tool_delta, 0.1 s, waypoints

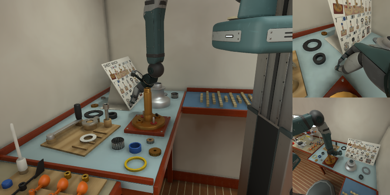R -92 335 970, -48 85 -19, -15 14 98, 5, tips 15 34 124, 16 63 126, 6 44 67. Base. Camera 408, -1 30 95, 100 4 0

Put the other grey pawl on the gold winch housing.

R500500500499500501495t501505498i501494499m500500501 B556500500
